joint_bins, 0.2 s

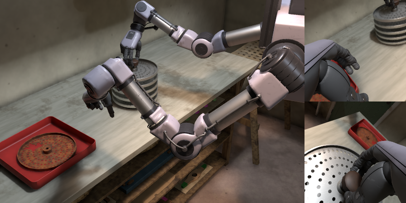R joints 61 1 59 39 -108 -65, 662 -179 196, 1 -1 -100, 18 98 -1, 35, tips 14 22 124, 23 72 125, 5 71 124, -11 40 64, -27 38 58. L joints 40 16 97 51 -106 -9, 584 242 211, -15 -25 -96, -81 58 -2, 49, tips 15 -15 124, 23 -79 125, 5 -78 125, -11 -40 66, -27 -37 59. Torso joints 458. Base. Camera 79 1136 866, 30 -80 -52, -94 -35 -1

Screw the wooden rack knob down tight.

103 122 175 98 147 196 51 128 131 127 128 124 127 128 124 127 128 128 126 128 128 127 128 128 128 128 128 128 131 128 128 128 128 128 128 128 128 128 128 128 128 128 128 128 128 128 128 128
